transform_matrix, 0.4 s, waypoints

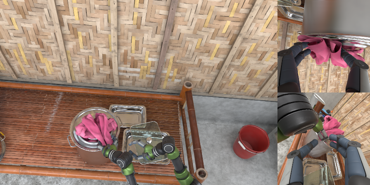R 436 351 404, 30 90 -31, 74 -1 67, 30, tips 0 -24 146, 12 23 146, -12 23 147. L 523 512 312, 85 26 -47, -30 95 -2, 71, tips 0 45 145, 12 -44 147, -12 -42 146. Camera -176 384 1783, 60 -3 -80, 4 -100 7
right matrix: -0.604 0.739 0.297 0.436 0.426 -0.015 0.905 0.351 0.673 0.673 -0.306 0.404; gripper: 0.030; thumb: 0.000 -0.024 0.146; index: 0.012 0.023 0.146; middle: -0.012 0.023 0.147
left matrix: -0.441 -0.299 0.846 0.523 -0.155 0.954 0.257 0.512 -0.884 -0.018 -0.467 0.312; gripper: 0.071; thumb: 0.000 0.045 0.145; index: 0.012 -0.044 0.147; middle: -0.012 -0.042 0.146

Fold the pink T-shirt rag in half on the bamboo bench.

left gripper: 0.056; thumb: 0.000 0.037 0.145; index: 0.012 -0.036 0.147; middle: -0.012 -0.035 0.146
